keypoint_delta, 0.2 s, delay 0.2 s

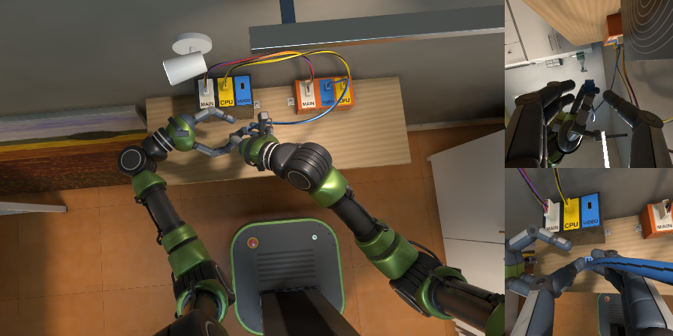R -9 922 212, -22 81 54, 97 18 13, 6, tips 0 -11 144, 12 12 146, -12 11 146. L -55 937 213, 98 18 6, -1 -27 96, 40, tips 0 29 145, 12 -28 146, -12 -28 146. Base. Camera 1952, 0 99 13, 100 0 0

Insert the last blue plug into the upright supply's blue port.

R494498513513505498502502496t500527484i500476487m500475487 L492494499496508512499510503t500500501i500500500m500500500 B500500500
